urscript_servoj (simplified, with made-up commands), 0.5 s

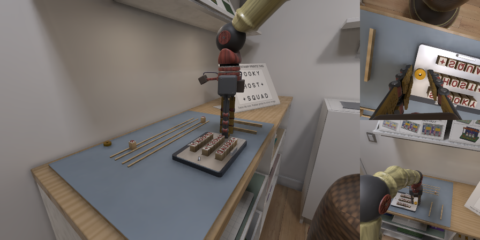R joints -19 -8 31 107 0 49 160, 443 142 54, -1 -1 -100, -63 77 0, 33. Torso joints 91. Camera 68 533 261, 83 -47 -31, -50 -86 -3
servoj([-0.3310, -0.1401, 0.5497, 1.8742, -0.0035, 0.8627, 2.7876])
rq_move(191)
set_torso([0.091])

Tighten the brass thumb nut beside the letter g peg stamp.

servoj([-0.3333, -0.1413, 0.5480, 1.8782, -0.0082, 0.8590, 1.7361])
rq_move(202)
